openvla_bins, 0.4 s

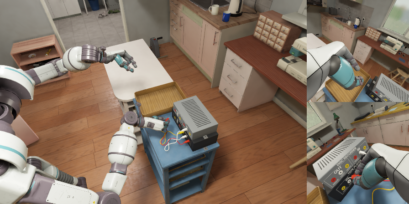R 79 118 1249, 56 -8 83, 76 45 -47, 0, tips 21 43 153, 24 70 155, 9 56 78. L -122 -204 1162, 74 61 28, -33 69 -65, 9, tips 21 -38 153, 23 -79 155, 9 -55 93. Base. Camera 1113, -7 -70 -71

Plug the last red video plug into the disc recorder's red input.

158 143 101 132 168 169 1 128 128 128 128 128 128 128 128 128 128 128 128 128 128 128 20 128 128 128 128 128 128 128 128 128 128 128 128
